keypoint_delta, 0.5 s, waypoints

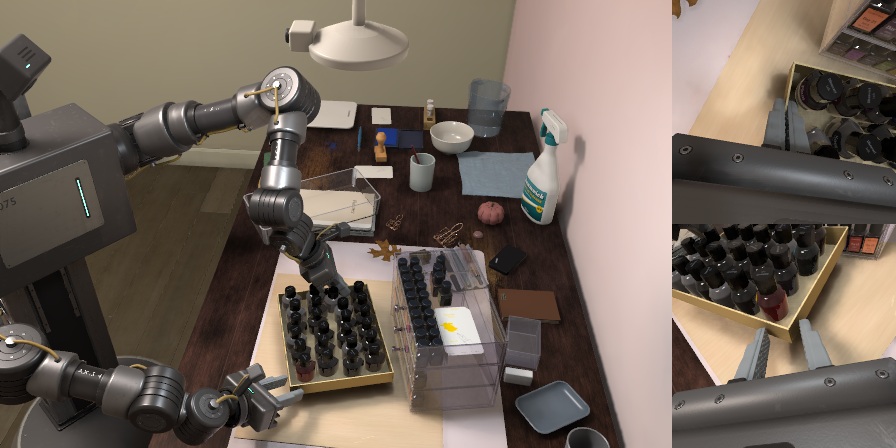R -96 993 775, 64 45 62, 70 1 -72, 36. L 11 986 1037, 51 85 10, 16 2 -99, 2. Camera 1049, 0 61 79, 100 1 0

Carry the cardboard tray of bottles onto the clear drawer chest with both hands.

R498351503516462505509461511 L506336492502499494505500486
